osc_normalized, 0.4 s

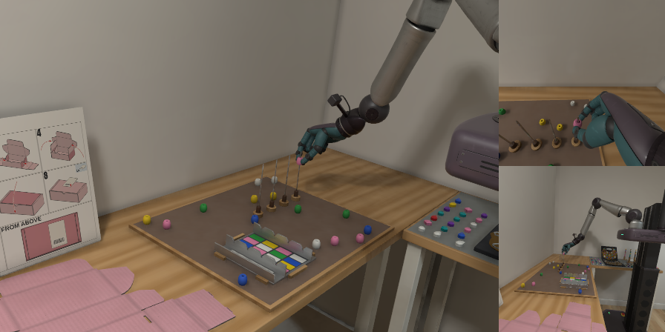R 618 -101 133, 18 48 -86, 94 -34 0, 3, tips 18 36 124, 17 62 125, 6 45 63, -10 43 56, -22 42 51. Base. Camera -160 971 593, 63 -69 -35, -71 -69 9

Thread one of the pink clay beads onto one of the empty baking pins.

[-0.001, -0.003, -0.291, 0.000, 0.000, 0.000, 1.00, -0.007, -0.003, -0.002, 0.000, 0.000, 0.000, 0.000, 0.000, 0.000, 0.000, 0.000, 0.000, 0.000, 0.000, 0.000, 0.000, 0.000, 0.000]
